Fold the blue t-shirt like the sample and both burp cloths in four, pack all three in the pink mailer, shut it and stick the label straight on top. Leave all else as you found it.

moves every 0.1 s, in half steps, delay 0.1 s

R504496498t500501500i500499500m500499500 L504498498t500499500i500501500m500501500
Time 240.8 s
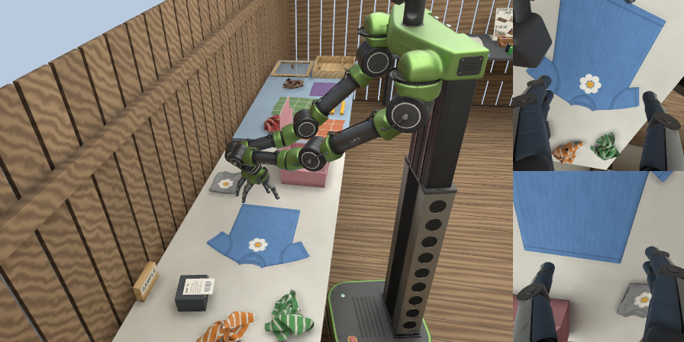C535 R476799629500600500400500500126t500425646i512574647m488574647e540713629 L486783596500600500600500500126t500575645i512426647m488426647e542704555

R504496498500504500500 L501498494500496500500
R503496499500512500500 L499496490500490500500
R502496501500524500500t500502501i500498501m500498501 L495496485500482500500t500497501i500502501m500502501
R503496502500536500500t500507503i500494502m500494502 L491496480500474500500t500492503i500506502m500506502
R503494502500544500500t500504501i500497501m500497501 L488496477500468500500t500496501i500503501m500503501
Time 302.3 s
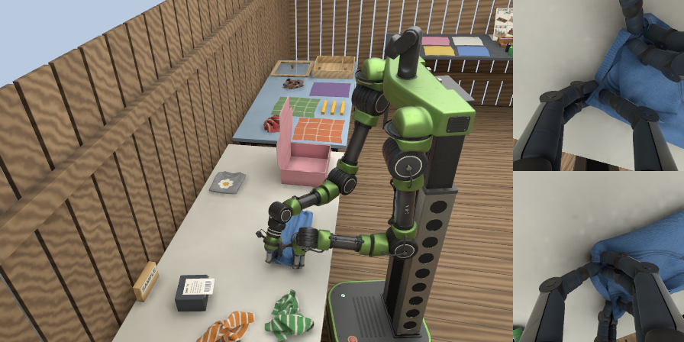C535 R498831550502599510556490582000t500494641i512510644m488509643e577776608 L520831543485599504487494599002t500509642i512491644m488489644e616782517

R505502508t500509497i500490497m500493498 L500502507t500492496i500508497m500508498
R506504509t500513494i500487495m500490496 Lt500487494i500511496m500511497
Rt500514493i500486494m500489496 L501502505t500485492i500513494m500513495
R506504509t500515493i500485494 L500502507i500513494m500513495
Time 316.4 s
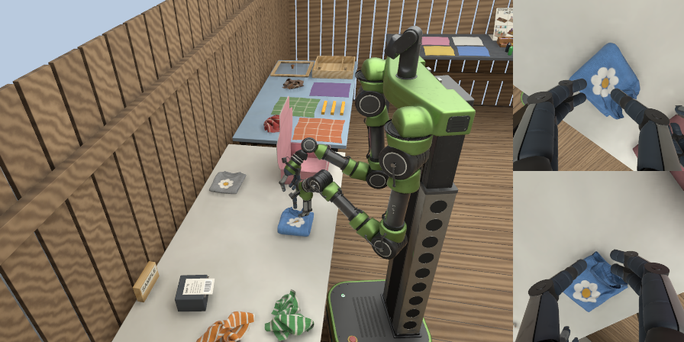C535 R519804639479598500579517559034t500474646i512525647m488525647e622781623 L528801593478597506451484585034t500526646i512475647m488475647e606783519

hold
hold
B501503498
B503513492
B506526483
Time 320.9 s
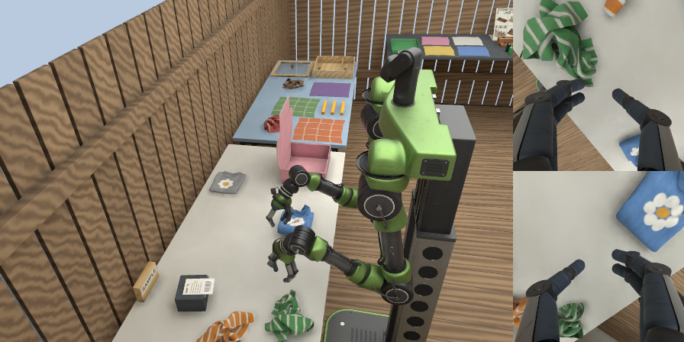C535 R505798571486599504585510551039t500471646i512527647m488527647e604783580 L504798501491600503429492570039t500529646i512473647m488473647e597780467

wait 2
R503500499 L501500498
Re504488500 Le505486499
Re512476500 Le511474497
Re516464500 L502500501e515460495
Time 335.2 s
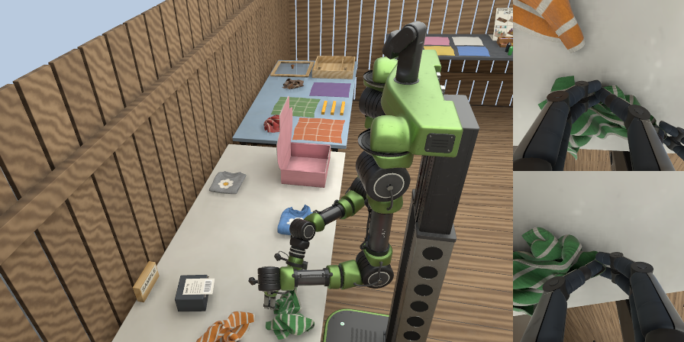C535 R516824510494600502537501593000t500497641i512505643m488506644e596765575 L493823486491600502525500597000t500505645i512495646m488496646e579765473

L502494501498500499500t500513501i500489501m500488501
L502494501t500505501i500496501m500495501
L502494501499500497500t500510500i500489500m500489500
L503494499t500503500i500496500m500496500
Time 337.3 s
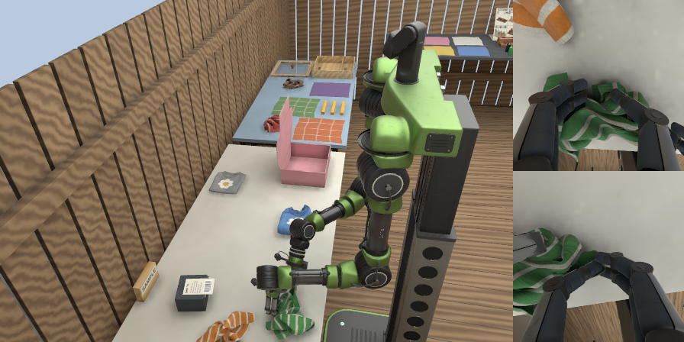C535 R516824510494600502537501593000t500497641i512505643m488506644e596765575 L496829487497600496533505594032t500525646i512476647m488476647e578765473

L502524501
hold
hold
L501510498497500501500
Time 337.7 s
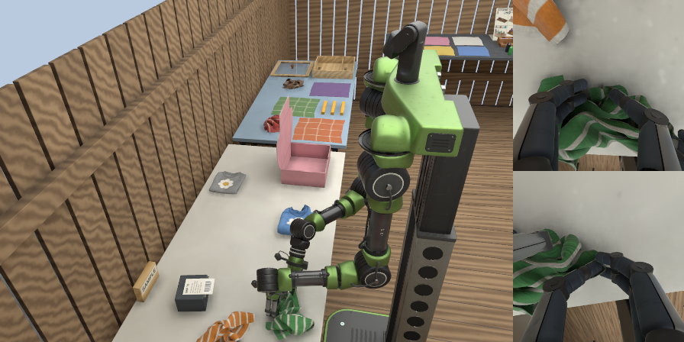C535 R516824510494600502537501593000t500497641i512505643m488506644e596765575 L496831487497600496533504594031t500524645i512476647m488476647e577765473

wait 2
Lt500502502
Lt500499500i500503499m500503499
Lt500493498i500507498m500507498
Lt500487496i500512497m500512497
Lt500488496i500510497
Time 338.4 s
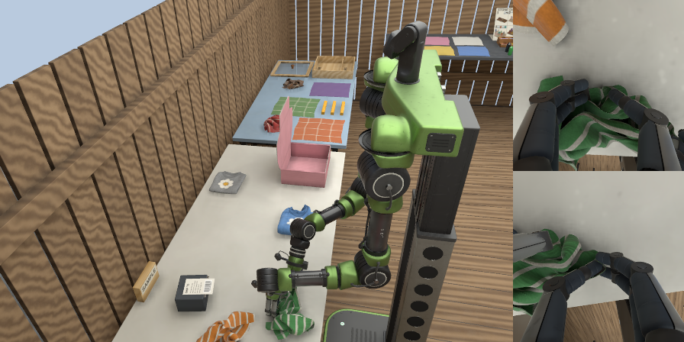C535 R516824510494600502537501593000t500497641i512505643m488506644e596765575 L496831487497600496534505594023t500520643i512480646m488480646e577765473

Lt500486495i500512496m500512496
Lt500493498i500507498m500508498
Lt500499502i500502501m500504500
Lt500504504i500498502m500499502
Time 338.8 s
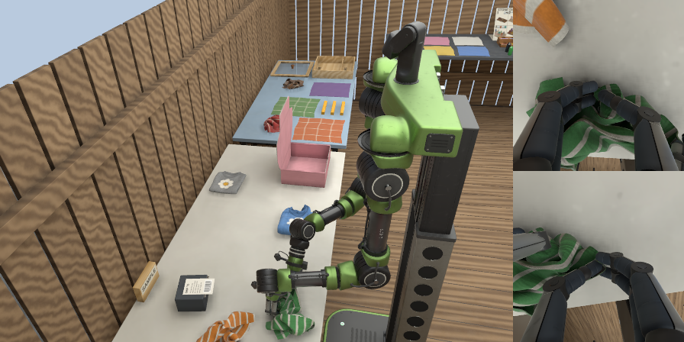C535 R516824510494600502537501593000t500497641i512505643m488506644e596765575 L496832487497600495533505594000t500507639i512492642m488491643e577765473

Lt500505504i500498502m500498502
Li500498501
Lt500506503i500497501m500497501
Lt500508503i500495501m500495501
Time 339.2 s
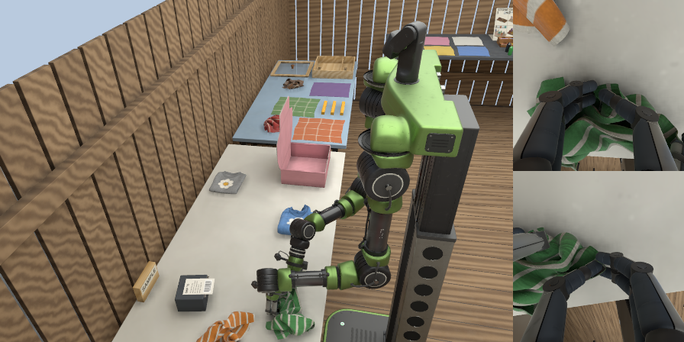C535 R516824510494600502537501593000t500497641i512505643m488506644e596765575 L496832487497600495533506594003t500509642i512489645m488489645e577765473

Lt500510504i500493502m500493502
Lt500510504
Lt500511504
Lt500507503i500499500m500499500
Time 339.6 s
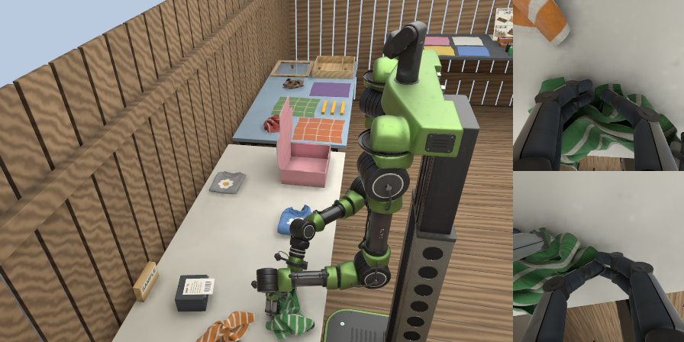C535 R516824510494600502537501593000t500497641i512505643m488506644e596765575 L496831487497600495533506594013t500513643i512482647m488483647e577765473

Lt500507503i500501500m500501500
Lt500504503i500504500m500503500
Lt500498500i500505498m500506498
Lt500490496i500511496m500511496
Lt500487494i500513495m500513495
Lt500492496i500508497m500508497
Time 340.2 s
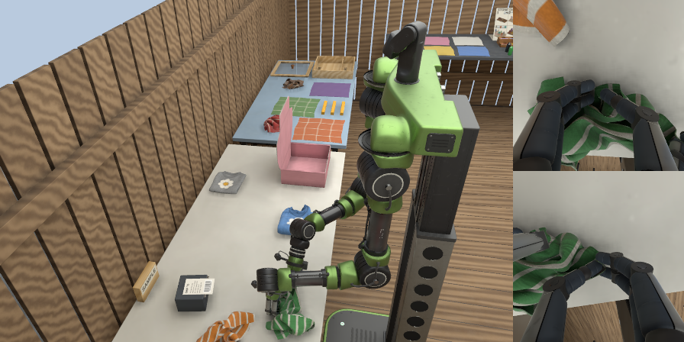C535 R516824510494600502537501593000t500497641i512505643m488506644e596765575 L496832487497600495533505594000t500507641i512490644m488491644e577765473

Lt500497500i500502500m500504499
Lt500496499i500501500m500505499
hold
Lt500490495i500507497m500511496
Lt500489494i500508497
Lt500486492i500510496m500514494
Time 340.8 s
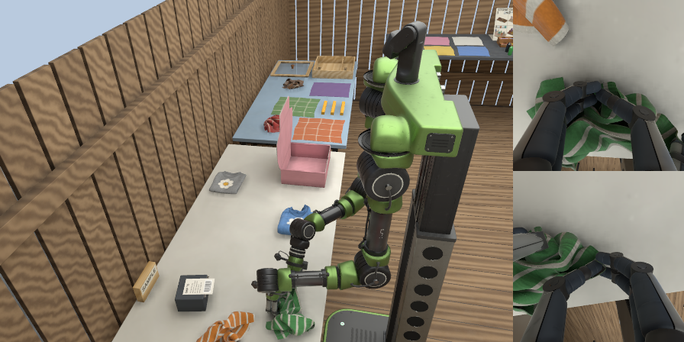C535 R516824510494600502537501593000t500497641i512505643m488506644e596765575 L496832487497600495533506594000t500505641i512496643m488492644e577765473

Lt500485492m500514494
hold
Lt500485492i500510495m500514494
Lm500515494
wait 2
R502496504 L502494501502496501500t500485492m500515493
R500492507501502503500 L500486500502494501500
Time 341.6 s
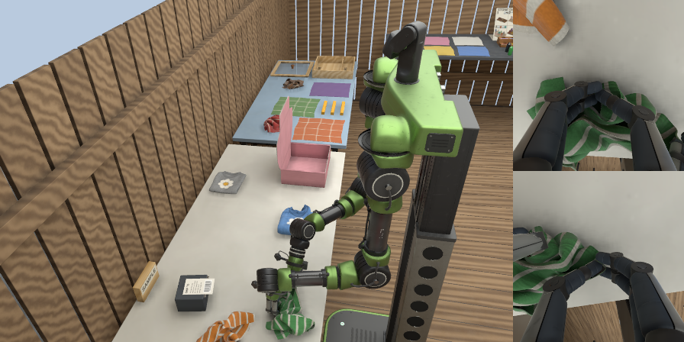C535 R516824510494600502537501593000t500497641i512505643m488506644e596765575 L496832487497600495533506594000t500504641i512496643m488493645e577765473

R499486513501504503500 L500474500502490504500
R497482520500506504500 L496462502503488507500i500510495
R497480524501506505500 L495454504505484508500t500488493m500512494
R496480526501508505500 L494454506505484508500
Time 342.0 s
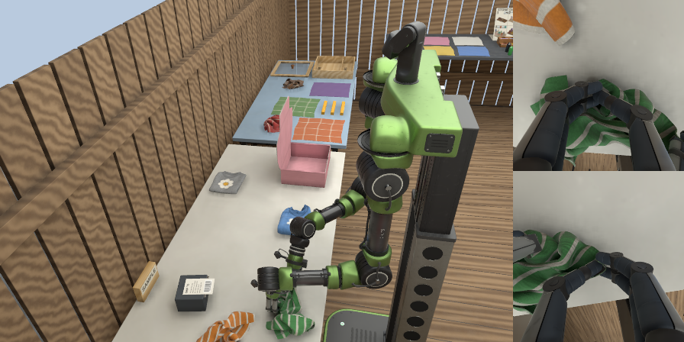C535 R515822511493600502538501592000t500497641i512505643m488506644e597765576 L495829487495600496529505596000t500501640i512497643m488496644e579765473

R493478526501508505500 L494456506506482506500
R490476529500508504500 L494458506506482506500
R487476529500508504500 L493460508508482507500
R483476532500508504500 L492462509508482507500
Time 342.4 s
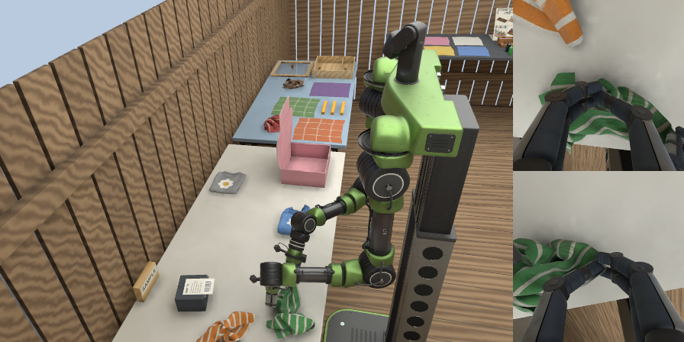C535 R513818516489599503543502590000t500497641i512505643m488506644e600765578 L494820488491600499518502598000t500501640i512497643m488497643e582765473

R482476534500508504500 L490464513508482507500
R481474535500508504500 L489466514509482505500
R481476531501508503500 L490470513507484504500
R485482524501506503500 L494478510505486503500
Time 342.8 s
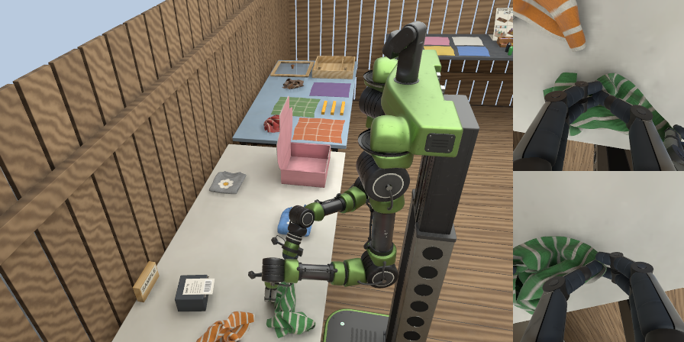C535 R510815521487599503546504589000t500497641i512505643m488506644e600765579 L492815490488599502509499600000t500501640i512497643m488497643e583765473

R492488514 L498486508
R498494508502502501500
hold
hold
